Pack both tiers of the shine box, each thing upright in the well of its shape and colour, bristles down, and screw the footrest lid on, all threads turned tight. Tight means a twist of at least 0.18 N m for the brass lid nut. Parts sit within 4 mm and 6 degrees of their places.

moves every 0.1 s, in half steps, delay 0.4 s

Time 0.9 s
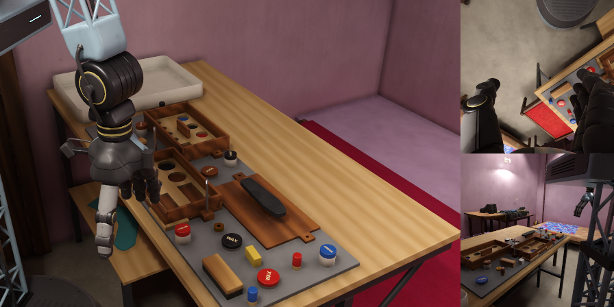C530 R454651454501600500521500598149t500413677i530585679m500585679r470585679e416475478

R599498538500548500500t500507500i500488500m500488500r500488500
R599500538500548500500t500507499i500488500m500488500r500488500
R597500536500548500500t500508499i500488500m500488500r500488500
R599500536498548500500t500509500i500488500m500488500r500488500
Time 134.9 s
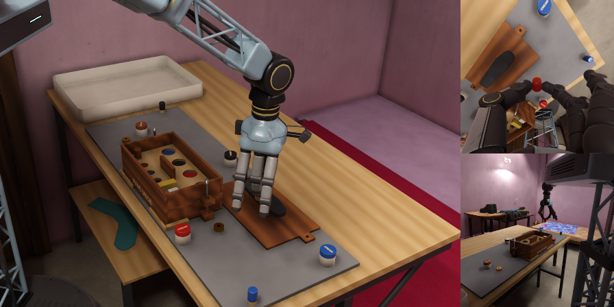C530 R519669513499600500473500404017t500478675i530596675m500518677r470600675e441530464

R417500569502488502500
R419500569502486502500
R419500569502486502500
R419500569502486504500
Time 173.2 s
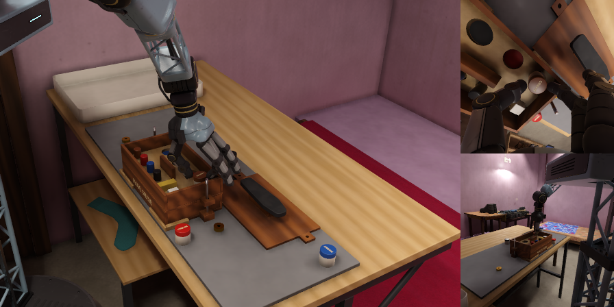C530 R483689554516599497594484469039t500468676i530595677m500529677r470594676e452539477

Re515458558
Re513460558
R498500498e513462562
Re511464560
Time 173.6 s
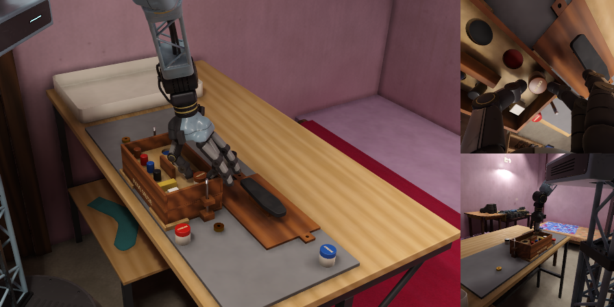C530 R483689554517599497594483469039t500468676i530595677m500530677r470594676e457528488

Re511470562
Re509472562
Re507474560
Rm500499500e505476556
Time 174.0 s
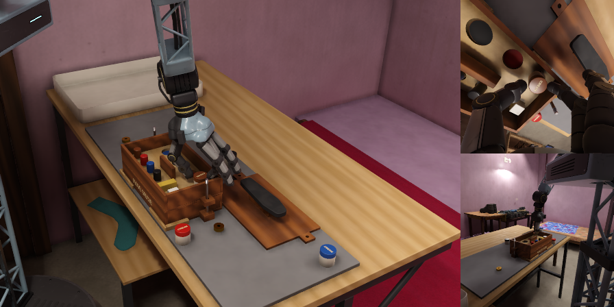C530 R483689554517599497594483469039t500468676i530595677m500530677r470594676e460520501

Re505480556
Rm500498499e505482556
Re503484554
Re503486550
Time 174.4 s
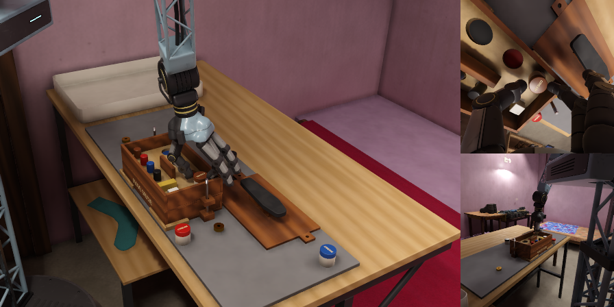C530 R483689554517599497594483469039t500468676i530595677m500530678r470594676e461514514

Re501488548
Re501490546
Re501492542
Rm500499500e501492540
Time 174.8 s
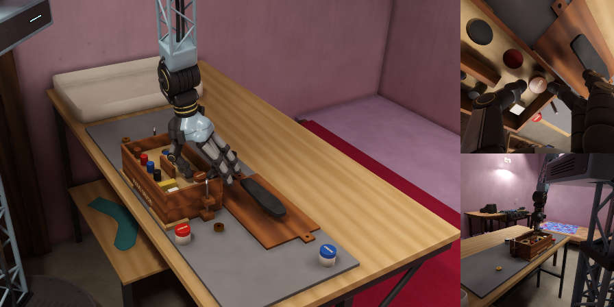C530 R483689554517599497594483469039t500468676i530595677m500529677r470594676e462510525

R498488498
R500468498500500502500e485464536
R504458496500496502500i500505497m500500501r500506497
R512458494498492502500t500499500i500517491m500502501r500518491
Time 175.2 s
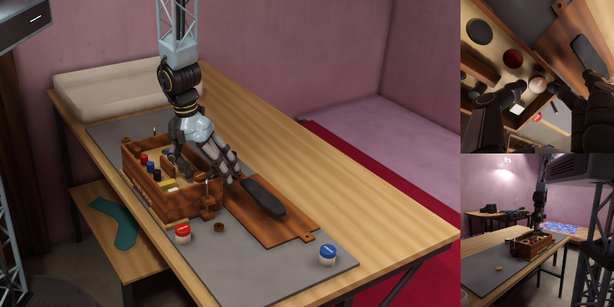C530 R483689554517599498594483469039t500468676i530595677m500529677r470594676e463508534

R530462479496488502500i500517491r500520489
R551464463496482504500i500516490m500502500r500518488
R569472449498478506500i500515489r500512491
R583480443498476506500i500509492m500501500r500510492
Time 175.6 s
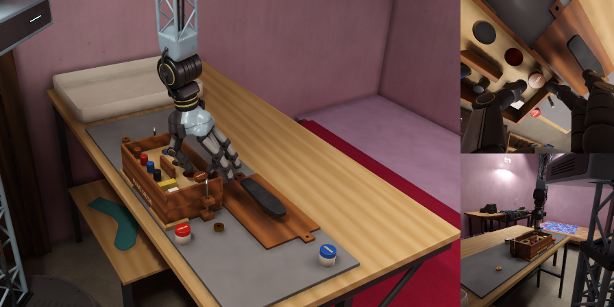C530 R483684554516599498594484470038t500468676i530595676m500529677r470595676e460501541

R587490437496476506500i500509493r500507494
R589496437496476504500i500505496
R589498436498474504500r500502498
R589500434498474504500i500501499
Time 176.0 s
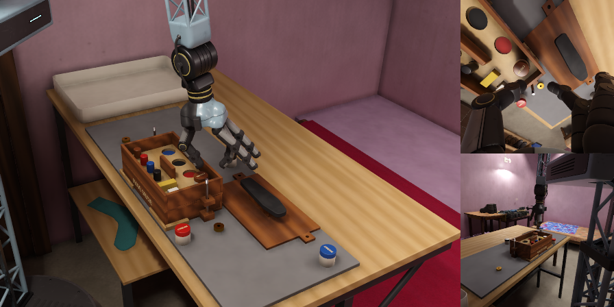C530 R493676547514599498597486483041t500467676i530615665m500531678r470617663e456495550

R587500435498476504500r500501499e522546484
R587500439498476502500e524550476
R589500440498476502500i500502498e523552468
R589500434498476504500e523558462
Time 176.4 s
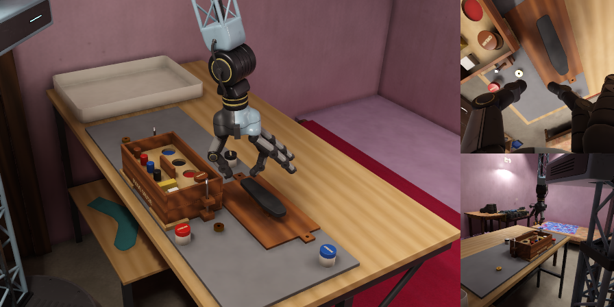C530 R513675533510600499600490502041t500467676i530625657m500531678r470624658e460501552

R587504435500474504500e523566456
R587508439500474502500
R583520443500476502500
R575532445500478502500
